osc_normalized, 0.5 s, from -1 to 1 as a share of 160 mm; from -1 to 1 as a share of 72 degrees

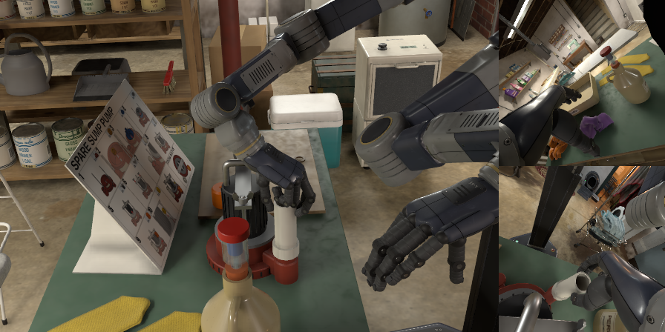R 462 61 174, -1 1 -100, -90 44 1, 39, tips 15 20 125, 24 73 125, 7 73 125, -10 40 66, -21 39 59. L 390 429 311, 26 8 -96, -96 1 -26, 96, tips 15 12 123, 21 -106 124, 4 -106 125, -13 -107 122, -28 -104 102. Base. Camera 669 916 789, -14 -85 -51, -98 19 -5

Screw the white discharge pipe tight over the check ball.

[-0.003, -0.001, -0.003, -0.002, 0.004, -0.050, 0.56, 0.009, 0.096, -0.022, -0.005, -0.056, -0.011, -0.007, -0.047, -0.015, 0.000, 0.000, -0.018, -0.002, 0.000, -0.020, -0.002, 0.000, 0.001, 0.000, 0.000, 0.000, -1.00, 0.000, 0.000, 0.000, 0.000, 0.000, 0.000, 0.000, 0.000, 0.000, 0.000, 0.000, 0.000, 0.000, 0.000, 0.000, 0.000, 0.000, 0.000]
